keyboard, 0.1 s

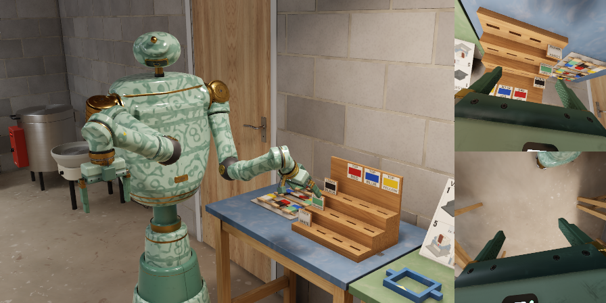R -350 504 1225, 0 100 0, 80 0 60, 110. L 271 642 1632, 51 75 43, -64 0 76, 110. Base. Camera 1663, -1 29 96, 100 3 0

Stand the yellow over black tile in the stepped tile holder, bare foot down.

R> f4 L> f4
